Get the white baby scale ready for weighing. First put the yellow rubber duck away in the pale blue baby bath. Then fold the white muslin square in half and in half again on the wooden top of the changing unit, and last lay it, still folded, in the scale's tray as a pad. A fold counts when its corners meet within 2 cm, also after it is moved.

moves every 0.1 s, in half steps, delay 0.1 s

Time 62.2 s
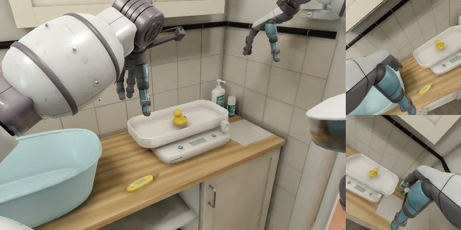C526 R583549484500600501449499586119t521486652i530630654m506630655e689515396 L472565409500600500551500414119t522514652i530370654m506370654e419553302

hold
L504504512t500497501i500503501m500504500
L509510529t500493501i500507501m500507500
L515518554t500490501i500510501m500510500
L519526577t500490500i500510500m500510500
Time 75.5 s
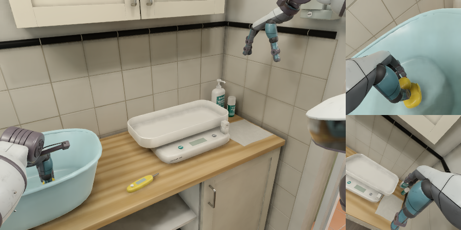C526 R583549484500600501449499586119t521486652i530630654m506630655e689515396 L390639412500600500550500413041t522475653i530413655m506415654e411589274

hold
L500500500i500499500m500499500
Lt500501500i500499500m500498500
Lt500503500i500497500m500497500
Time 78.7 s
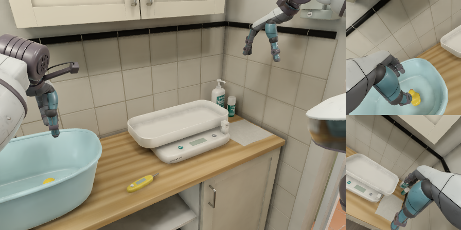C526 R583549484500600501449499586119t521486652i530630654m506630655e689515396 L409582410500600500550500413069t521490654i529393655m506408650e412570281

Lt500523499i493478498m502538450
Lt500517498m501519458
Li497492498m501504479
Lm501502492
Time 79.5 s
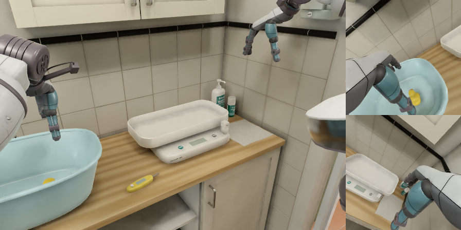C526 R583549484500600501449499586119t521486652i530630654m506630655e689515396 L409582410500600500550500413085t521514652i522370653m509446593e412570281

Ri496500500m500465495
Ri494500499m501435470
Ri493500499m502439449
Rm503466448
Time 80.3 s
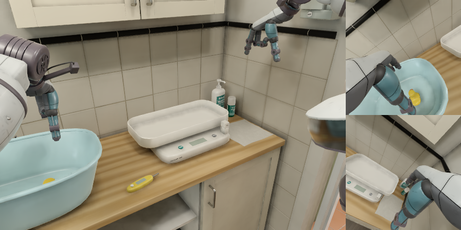C526 R583549484500600501449499586085t521486652i521629653m509554594e689515396 L409582410500600500550500413085t521514652i522370653m508446593e412570281

Rm500500499
hold
Rt500501500i500492502 Lt500493502i499508502
R501506503500506500500t500504501i500489502 L515500505500502500500t500490502i499511502
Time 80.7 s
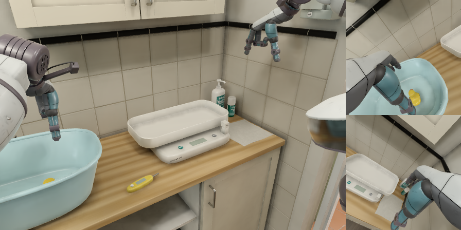C526 R583549484500600501449499586084t521487652i521627653m509554593e689515396 L409582410500600500550500413083t521513652i521373653m508446593e412570281

R503514503500514500500t500507501i500487501 L538502513500506500500t500488501i500513501
R506524506500522500500t500509501i500489500 L566504523501514498500t500488500i500511500e502494518
R509530512501530498500t500510500i500490500 L587504529501518498500t500490500i500510500e503494527
R509536512501536498500t500511500i500490500 L602504534501520498500t500490500i500510500e505490534
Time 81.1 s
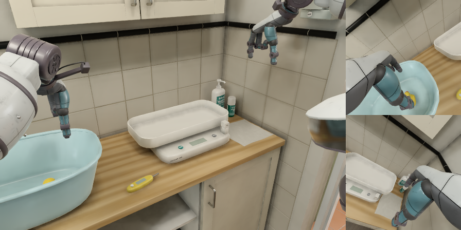C526 R584554486500600500463500593065t522497653i522611654m509554593e688513395 L421583414501600500543500410059t521497653i521389654m508446593e413569284

R509538512499538497500t500511500i500489500 L608506536501520498500t500490500i500510500
R509536512499538497500t500511500i500489500 L607502538501522496500t500489500i500510500
R509536512501540498500t500511500i500490500 L610504537499522496500t500490500i500510500
R507536511501540498500t500511500i501490500 L608506536499522496500t500490500i501511500e511492553
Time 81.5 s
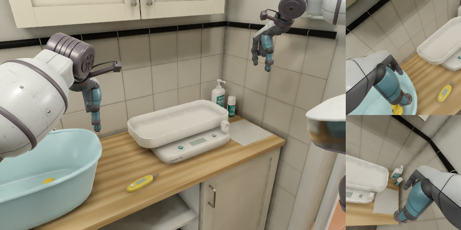C526 R586561488501600499490501599044t522511653i522597654m509554593e682507394 L444584422502600500529500404040t521484653i521402655m508446593e414569294

R509536512501538498500t500511500i501490500e466480507 L608506536501522498500t500491500i500505500
R509536512501538498500t500510500i500496500e474498520 L608504536501522496500t500491500i500505500
R509536510499538497500t500510500i500496500e477510530 L609506539501522496500t500501500i500502500
R509536512499538497500t500499500i500499500e477514534 L607508540501522496500t501498499i501507499m500500498
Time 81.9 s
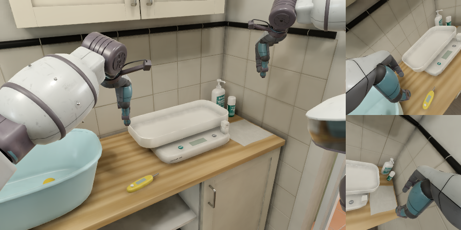C526 R588569490501600499518501598027t522524653i522589654m509554593e676506397 L466585430504600500513500401027t521475653i522409655m508446593e417567306

R507536511501538496500t500508499i501487498m500500498e476518536 L607512540501522496500t500499500i500502500m500501500
R507536511501538496500t500501500i500499500m499500500e476520536 L605516539501524496500t500499500m500500501
R507536511499538497500t500504500i500501500m500500501e470512532 L604518541501524498500t500496500i500502500m500499500
R509538512498538499500t500505500i500497500m500500501e471516534 L603522545501526498500t500498500i500501500m500499500
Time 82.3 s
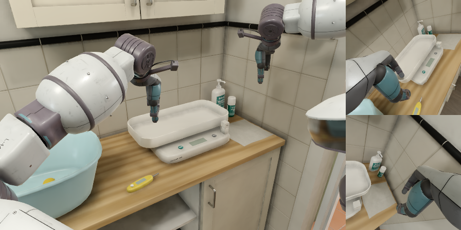C526 R589576492502600498544501590022t522527653i523585654m508554593e671509404 L488588438505600500496500400025t522474653i522411655m509446593e423567321

R511542512499538497500t501517496i502483496m500500496e473520535 L602526547501526496500t500498500i500502500
R512548513499538497500t500501500i500502500m500501500e470516532 L600532548501526496500i500499500m500500501
R512550515501538498500i499509502m500500501e463508527 L598534548501528496500
R514552515501538498500e465512528 L595538549501530496500
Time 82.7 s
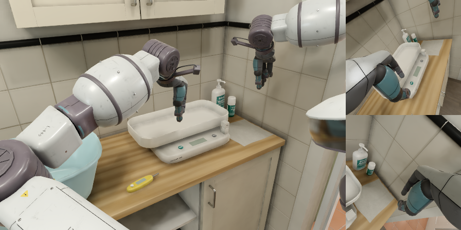C526 R592586495502600497567501574015t522533652i523583654m508555592e665512411 L509594448507600499477500403023t522473653i522412654m509445593e430570336

R514556514499534497500e478534537 L593542548501530498500
R516556514499528497500e487540538 L592544552503530499500
R518558515501524498500 L593548554503530499500
R516556514501520498500 L591550554503530497500
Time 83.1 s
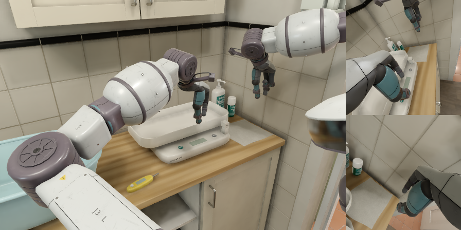C526 R595597498503600496582500558020t522530653i523586655m508554593e662519417 L529603459507600497456501410024t522473653i522412654m509445593e441576352

R515556512500514500500 L588550550503530497500
R516556510500510500500 L586550552503528497500e568538567
R519556511500506500500 L588552552501526498500e573534564
R519558511 L581552548503522499500e566532553
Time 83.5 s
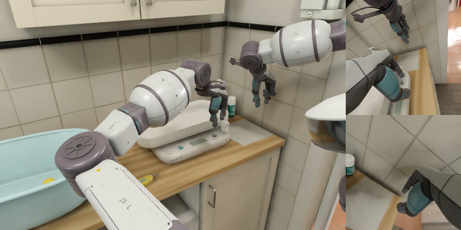C526 R598609500503600496586500551020t522530653i523586655m508554593e660523421 L547613469508600496439502421024t522473653i522412654m509445593e455584366

R518556510 L570550542503516499500e560530545
R516556510 L559546538503510499500e553526536
R518556510 L556546535503506499500e552526533
R518558510 L556548535502504501500e553522531
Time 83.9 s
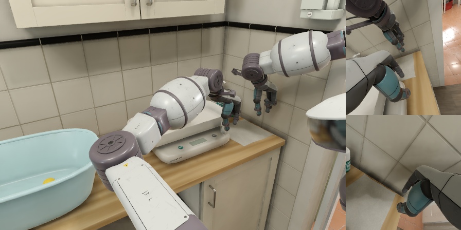C526 R602621503503600496586500551020t522530653i523586655m508554593e661528424 L561623478509600496432503427023t522473653i522411654m509445593e468590375

R519558511 L556552535500502500500e553522530
R518556510 L554552534
R518556509 L552550533
R516552510 L547544529e546506521
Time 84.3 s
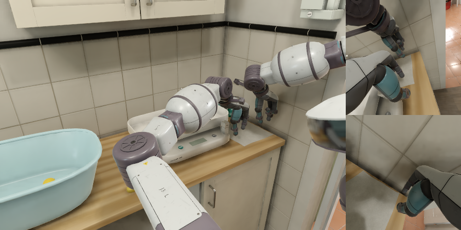C526 R605633505503600495586500551020t522530653i523586655m508554593e662533426 L572634485509600496431503428023t522473653i522411654m509445593e479595381

R516546508 L540538525e538490518
R509530505 L524520515e520484509
R504512501
L498498499
